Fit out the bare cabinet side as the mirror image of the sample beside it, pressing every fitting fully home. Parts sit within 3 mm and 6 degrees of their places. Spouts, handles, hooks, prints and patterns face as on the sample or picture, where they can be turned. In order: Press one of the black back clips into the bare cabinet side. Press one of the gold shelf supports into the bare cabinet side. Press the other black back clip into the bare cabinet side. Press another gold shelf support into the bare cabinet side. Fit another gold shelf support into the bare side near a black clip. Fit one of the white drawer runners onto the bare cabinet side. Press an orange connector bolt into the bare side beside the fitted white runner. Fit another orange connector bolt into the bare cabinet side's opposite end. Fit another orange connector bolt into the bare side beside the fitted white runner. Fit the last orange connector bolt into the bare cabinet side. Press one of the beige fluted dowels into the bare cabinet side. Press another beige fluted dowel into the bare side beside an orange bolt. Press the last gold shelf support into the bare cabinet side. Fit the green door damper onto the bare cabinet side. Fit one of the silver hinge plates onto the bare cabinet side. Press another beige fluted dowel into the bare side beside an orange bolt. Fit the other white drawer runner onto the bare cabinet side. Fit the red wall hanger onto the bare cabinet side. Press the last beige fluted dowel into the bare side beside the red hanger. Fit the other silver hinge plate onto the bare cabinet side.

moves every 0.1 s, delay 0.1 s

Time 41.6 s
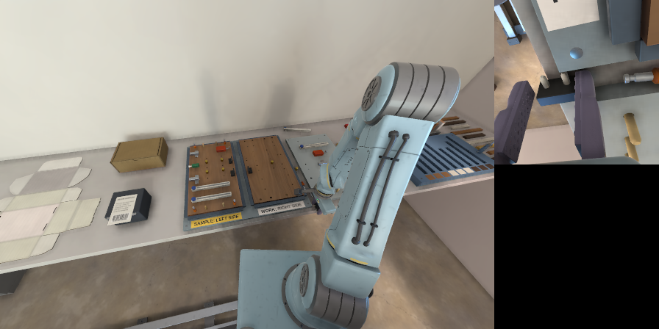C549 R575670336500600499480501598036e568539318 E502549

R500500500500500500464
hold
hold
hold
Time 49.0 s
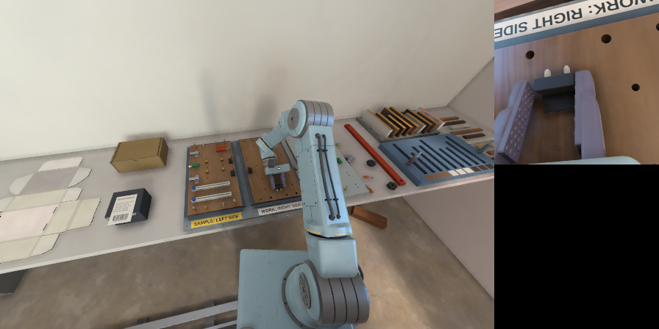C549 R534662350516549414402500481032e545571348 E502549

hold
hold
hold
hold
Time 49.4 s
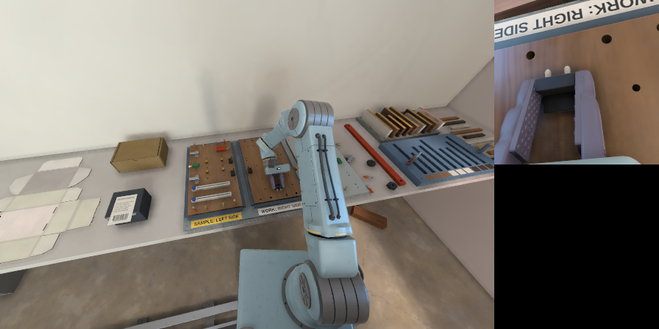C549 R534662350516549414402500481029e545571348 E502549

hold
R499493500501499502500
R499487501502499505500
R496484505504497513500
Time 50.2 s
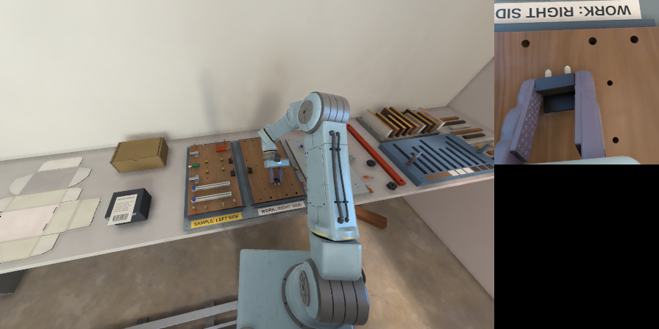C549 R529654356504564423410468469029e554562343 E502549

R481495526516487531500
R480498526517486529500
R480500527519485528500
R480501528521484527500
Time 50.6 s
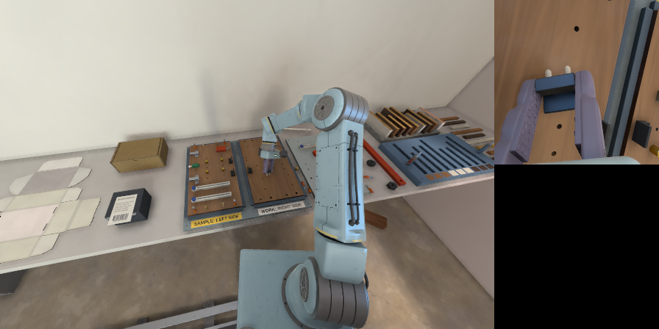C549 R521652367486578439441444442029e561562341 E502549

R481502528522483525500e521507501
R481504528524482523500e521510503
R481506528525482521500
R480507528526482519500
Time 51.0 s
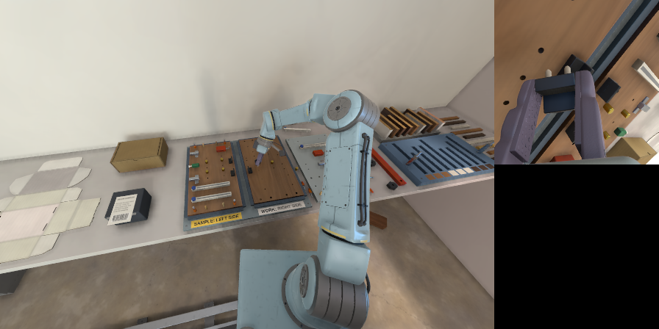C549 R512653379468586461481454413029e570565342 E502549

R481509527527482517500
R484511524525483514500
R488512518522485511500
R493511511514491507500
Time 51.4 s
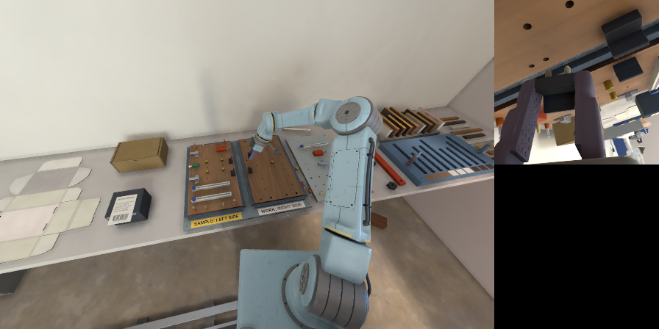C549 R505656390454587484513489401029e575571345 E502549

R497509504507496503500
hold
R500502500501500500500
hold
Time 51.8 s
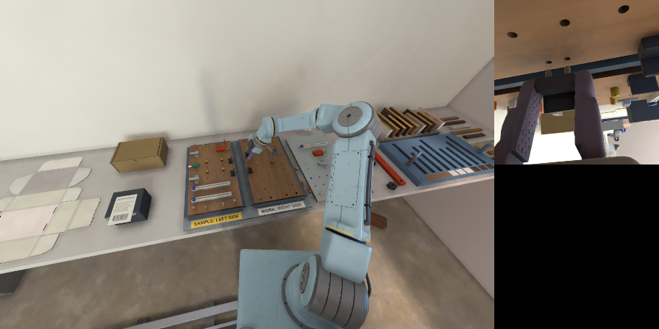C549 R503659392451587490519500402029e577573345 E502549

hold
R499502500499500501500
R498503500499499502500
R499503500499499502500
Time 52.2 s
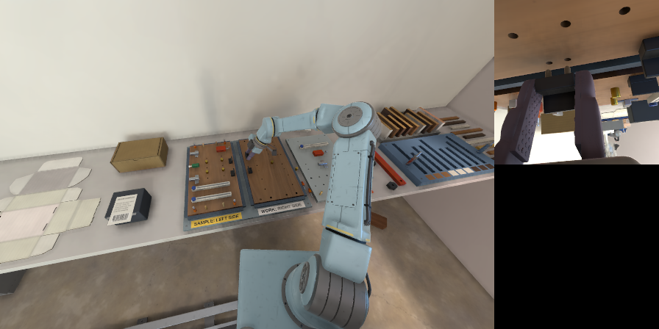C549 R503660392450586490519500402029e577575346 E502549

R500503500
R500504500
R500504500
R500503499
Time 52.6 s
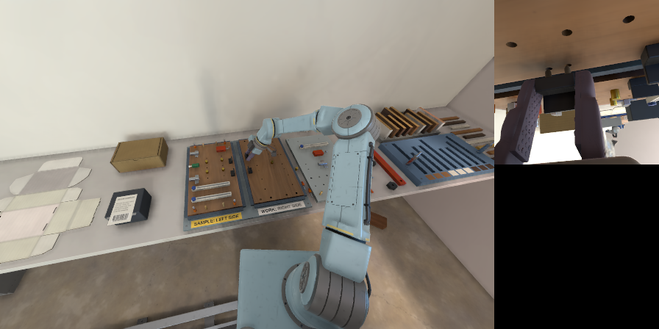C549 R503661392449585489520499402029e578576347 E502549

R500503500
R500504500
R500504500
R500503500
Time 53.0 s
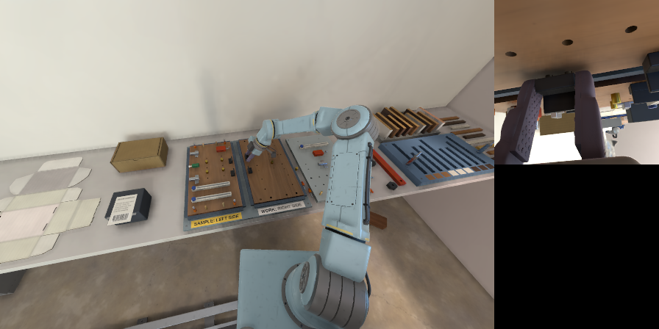C549 R503663392449585489520499402029e578577347 E502549

R500501500
hold
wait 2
R500500500500500500510
R500500500500500500506
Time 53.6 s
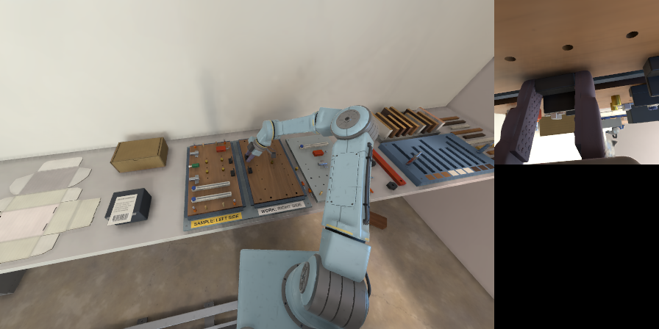C549 R503663392449585489520499402030e578577347 E502549

hold
hold
R500500500500500498500
R499496499502500490500
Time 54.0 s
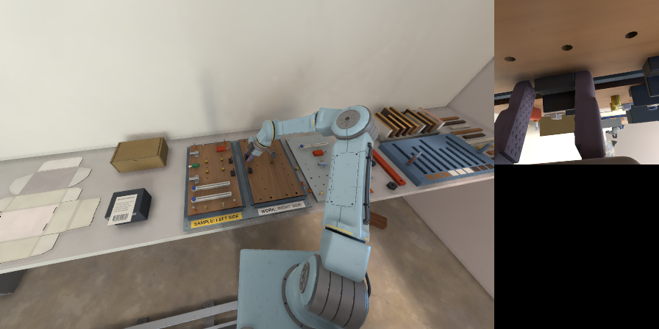C549 R503663392450586489520499402035e577576347 E502549

R498492499504500482500
R496490498504500477500
R497490499504500476500
R497489500505500476500
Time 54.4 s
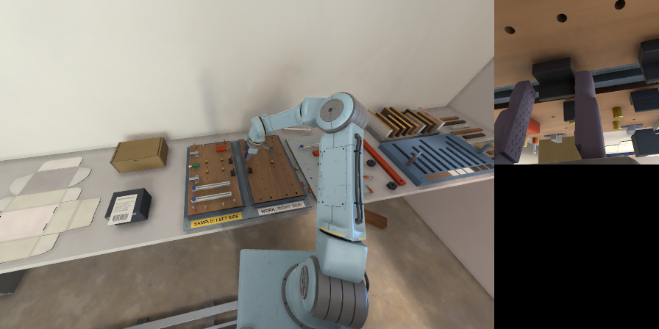C549 R502659392483598495520499402035e558563343 E502549

R497489501505500478479
R496494508503500486500
R496499516501500495465
R498501513
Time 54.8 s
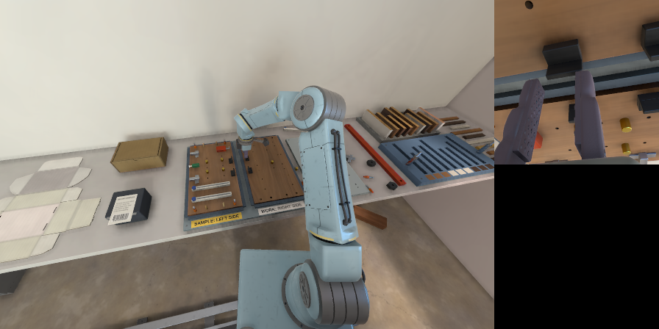C549 R501657395499600499519499402015e544561341 E502549

hold
hold
hold
R500503500
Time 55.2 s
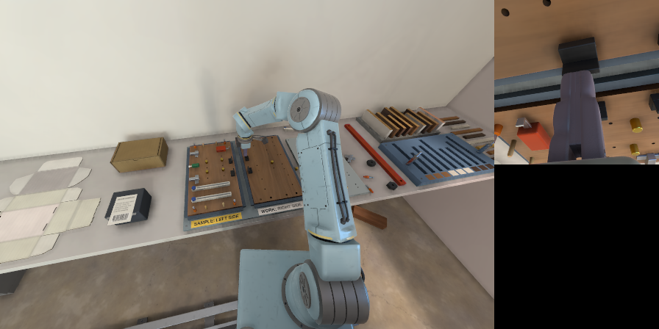C549 R500657396499600499520499402000e543562342 E502549

R500506499
R501510499
R501514499499500499500
R502519499498500499500
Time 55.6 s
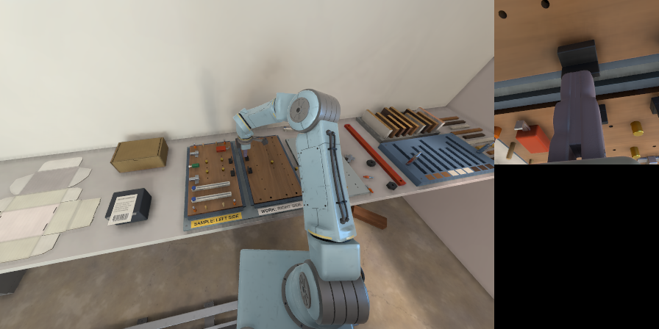C549 R500658397500600499520499402000e543563343 E502549

R502522499
R502523498
hold
hold
R502515499
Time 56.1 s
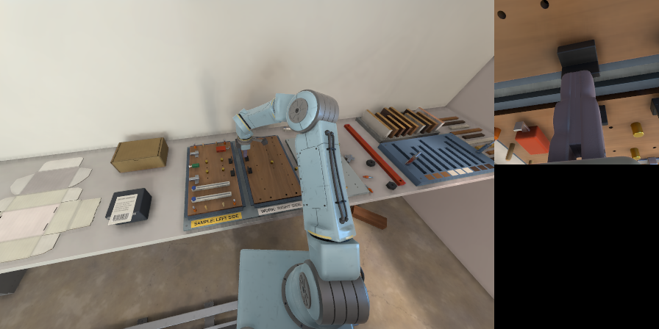C549 R500659397500600499520499402000e543563343 E502549

R501507499499500500507
R504498499500500500500
R511489497500500500521
R531484493
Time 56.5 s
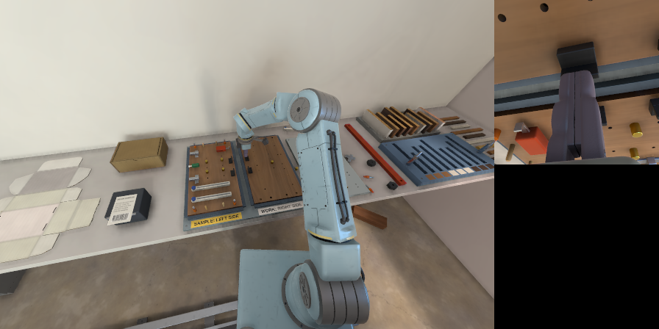C549 R503656395500600499520499402008e545560341 E502549

R549488488
R560494486
R560497485e539484483
R560499485e538487483
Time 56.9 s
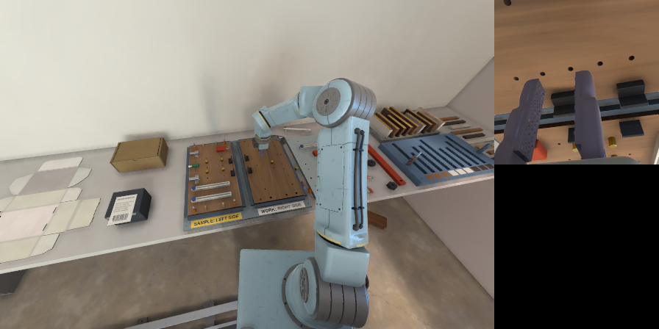C549 R526653390499600499520499402027e560552334 E502549

R561502485e536489483
R561504485e534492483
R559506485500500499500e532495484
R553508487
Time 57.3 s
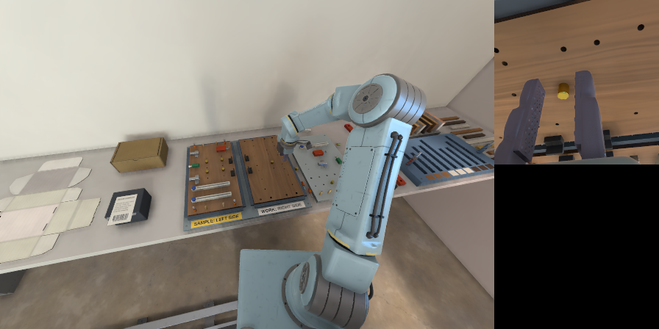C549 R552654383500600499520499402027e575548326 E502549

R544510489
R530510493
R516508496
R507505498
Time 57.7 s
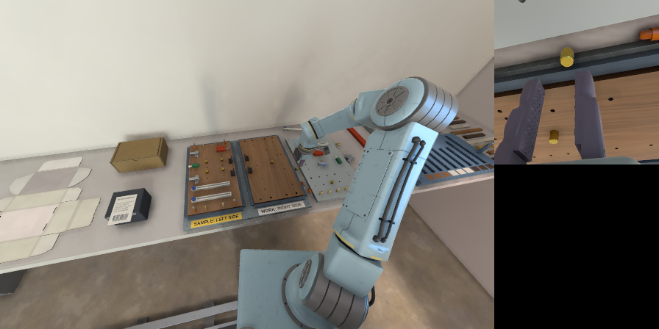C549 R566658380500600499520499402027e583549324 E502549

hold
R500500500500501500500
hold
R499501501500500500492
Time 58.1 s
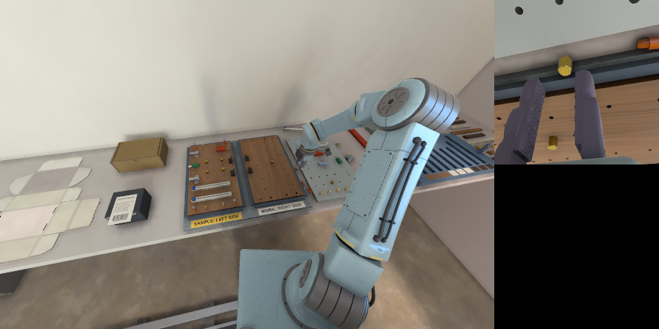C549 R567658380500600499519499402027e583549324 E502549

R497507502
R495514503
R495519503
R497519502
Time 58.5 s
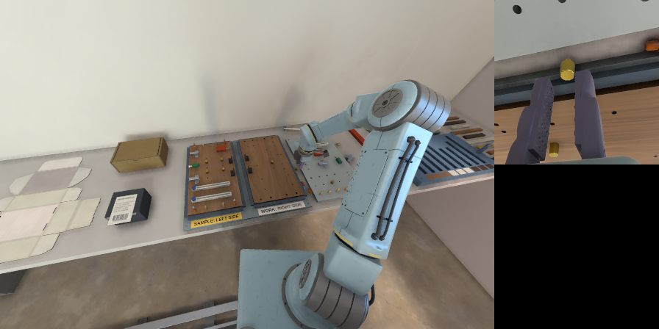C549 R565664381500600499519499402019e582552328 E502549

R498515502
R499510502
R499505501
hold
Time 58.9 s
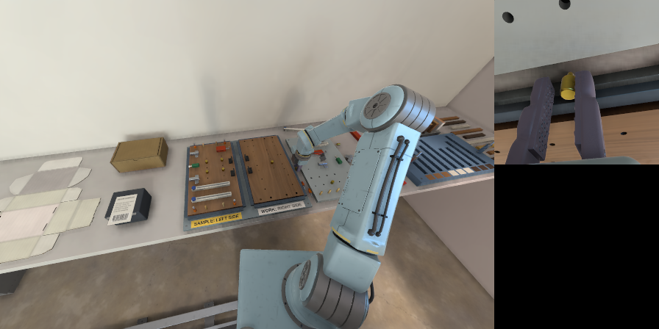C549 R565668381500600499519499402019e582555330 E502549

hold
R501500500500500500481
hold
R500500500
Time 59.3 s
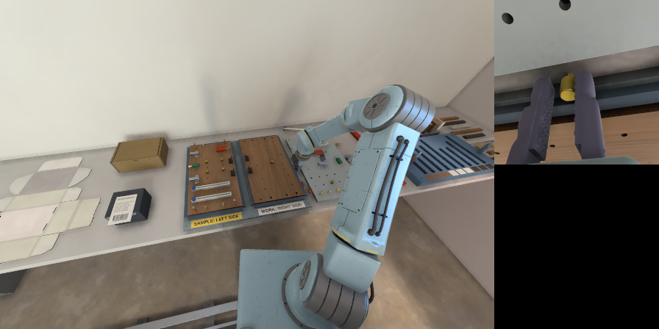C549 R565668381500600499519499402012e582555330 E502549

hold
hold
hold
hold
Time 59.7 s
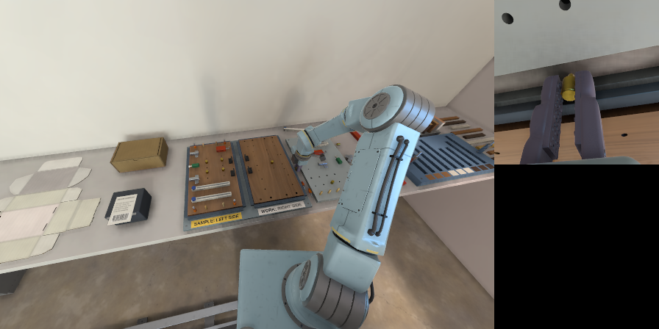C549 R565668381500600499519499402011e582555331 E502549

hold
R500493500500501500500
R498485501500503500500
R491477506500507500500
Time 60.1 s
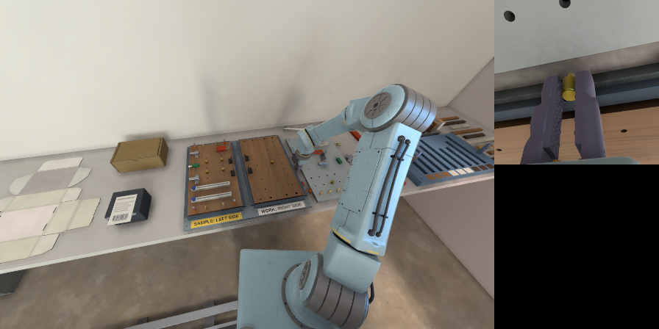C549 R564665382500600499517499402011e582553329 E502549

R482474512500511500500
R469477521500515500500
R457483528500518500500
R450492532499519500500
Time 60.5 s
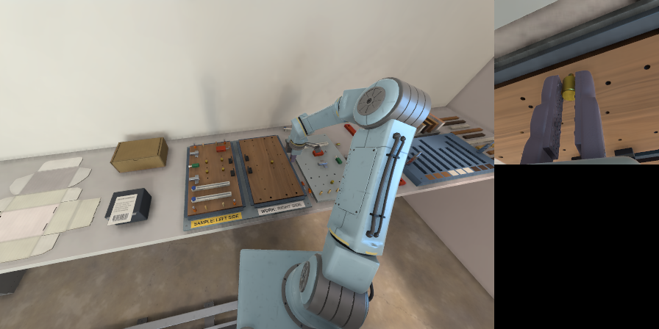C549 R552656390500600499495499400011e572551331 E502549

R450499532500519500500
R457505528500517500500
R465509523500514500500
R479510514501508500500
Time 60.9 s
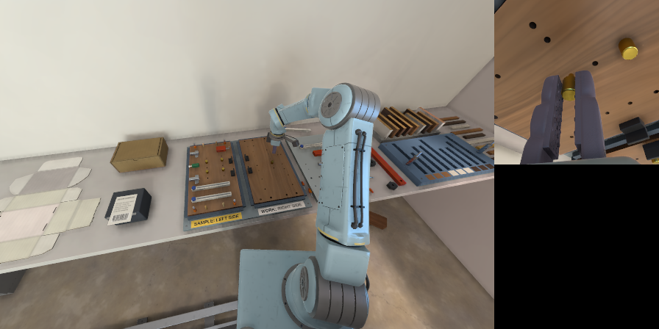C549 R533657402500600498470498405011e558559340 E502549

R492507505501503500500
hold
R500501500
hold
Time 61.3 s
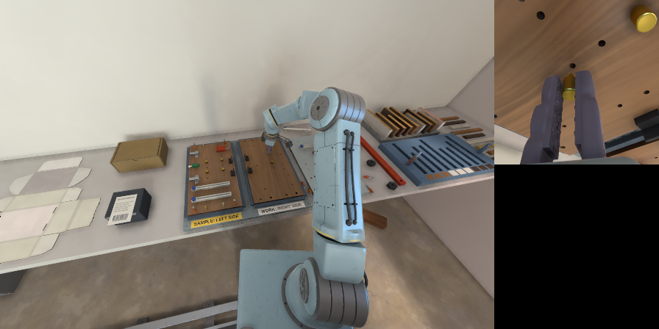C549 R531659404500600499468499405011e556561341 E502549

hold
R500502500
R500505499
R500505499
R500504500
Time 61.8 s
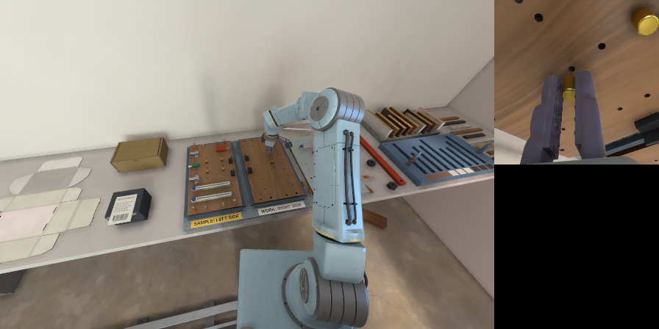C549 R531661403500600499468499405011e556561342 E502549

R500503500
R500503500
R500504500
R500505500499500500500
